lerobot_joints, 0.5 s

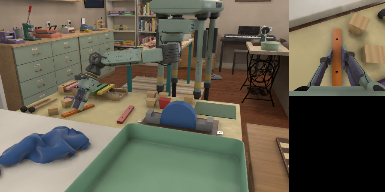R joints -28 96 97 103 118 70 -74, 824 -218 29, 55 -9 -83, -15 -99 0, 25. Torso joints 577. Base. Camera 1585 623 471, -80 -49 -34, -52 86 0
{"j1.pos": -28.0, "j2.pos": 96.1, "j3.pos": 96.7, "j4.pos": 102.9, "j5.pos": 118.0, "j6.pos": 69.8, "j7.pos": -73.7, "grip.pos": 21, "t1.pos": 577.2, "forward.pos": 0.0, "left.pos": 0.0, "turn_left.pos": 0.0}

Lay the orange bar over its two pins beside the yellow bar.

{"j1.pos": -28.6, "j2.pos": 99.6, "j3.pos": 92.4, "j4.pos": 103.4, "j5.pos": 113.0, "j6.pos": 72.6, "j7.pos": -71.8, "grip.pos": 14, "t1.pos": 577.3, "forward.pos": -0.1, "left.pos": -0.1, "turn_left.pos": 0.0}
